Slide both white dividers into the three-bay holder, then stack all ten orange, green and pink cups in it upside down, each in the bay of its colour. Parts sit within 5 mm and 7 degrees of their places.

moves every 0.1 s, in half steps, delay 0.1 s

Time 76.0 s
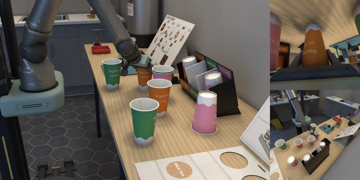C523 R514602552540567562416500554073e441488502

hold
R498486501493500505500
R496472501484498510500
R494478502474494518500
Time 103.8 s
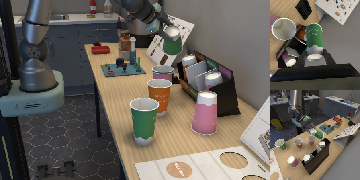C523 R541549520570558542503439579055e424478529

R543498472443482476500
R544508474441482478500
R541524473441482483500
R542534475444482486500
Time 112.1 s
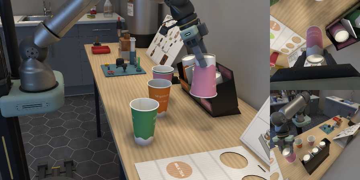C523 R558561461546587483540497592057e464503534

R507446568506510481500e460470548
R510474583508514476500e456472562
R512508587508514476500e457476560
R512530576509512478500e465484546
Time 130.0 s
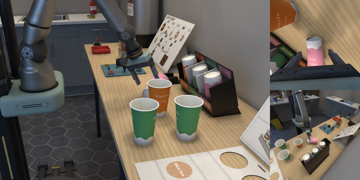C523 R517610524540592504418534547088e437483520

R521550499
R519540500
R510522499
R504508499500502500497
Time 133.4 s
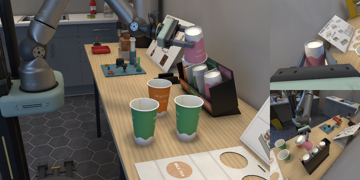C523 R558550490589505455457544421060e445495559

R534540469445516494500
R536538483465512496500
R537524496485506499500
R522510501
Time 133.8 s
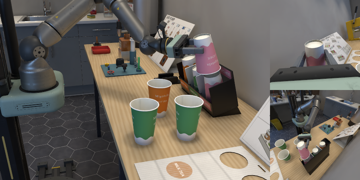C523 R566557486585488448452522415060e461517570

R507506502
hold
hold
R505516502
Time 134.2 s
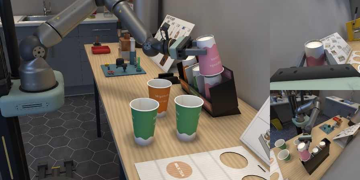C523 R567557486585488448451521415060e461518570

R512532504e516522498
R518548504
R518560504
R519564506499500498500
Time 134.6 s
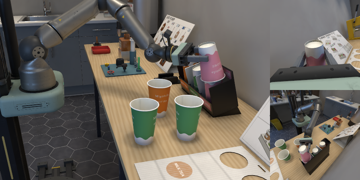C523 R571569487585488448451522415060e466525571

R518560504
R513542502
R507526502
R503512503
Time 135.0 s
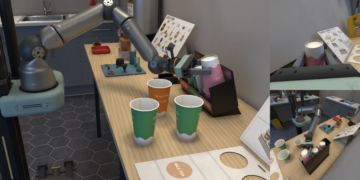C523 R573578488585487448451522415060e470534572

R503506501501500502518
hold
hold
hold
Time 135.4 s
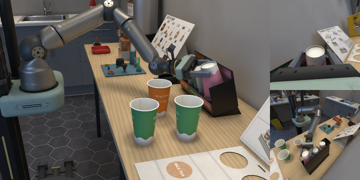C523 R574578488585488448451522415078e471535572

hold
hold
R483488506
R462476511500498500503e475460509
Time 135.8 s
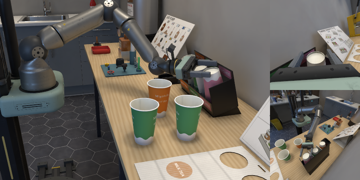C523 R572577488585488448451522415078e469533572

R437470507499490504500e465434497
R420474496500482511505
R409484490500474517500
R405496485499470522509
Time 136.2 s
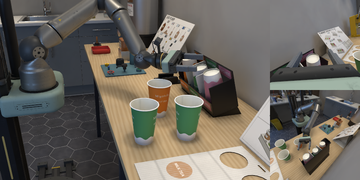C523 R555572489591495459461518410086e461517569

R404508481499468522500e481432441
R405516483497466520507e491448438
R405522483494466519500e502468440
R405528485494468519504
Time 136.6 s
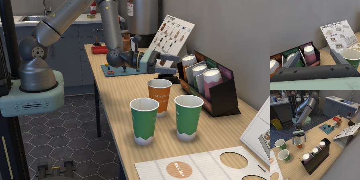C523 R534575485598509483482511402102e459506557

R408534486494468519500
R410544485494468519500
R416558485493470515500
R425570486492472513500
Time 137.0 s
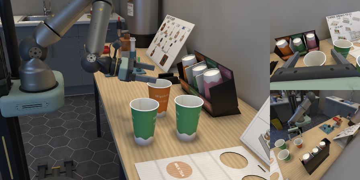C523 R514584482598521505504504400106e467509544

R434580487494476513500e559560416
R441580489495480510500e539540399
R454564491494484508500e519522410
R470544494496488506500e508514433
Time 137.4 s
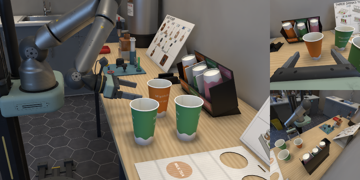C523 R501601479594530519519500402106e476519525

R484524497e504508465
Re500502489
hold
hold
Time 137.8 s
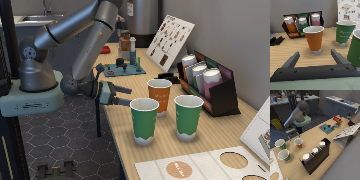C523 R499603479593531520521500402106e476519521

R523508505502498493500
R546516509503498484496
R564522513504500475500
R574524516505500471495
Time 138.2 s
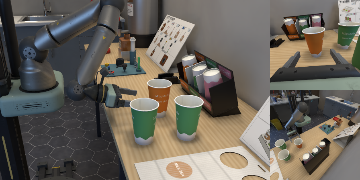C523 R508606481596519521522500402102e479525519

R576524518505500473500
R571522515505500479495
R558516514505500483500
R546510509503500490500
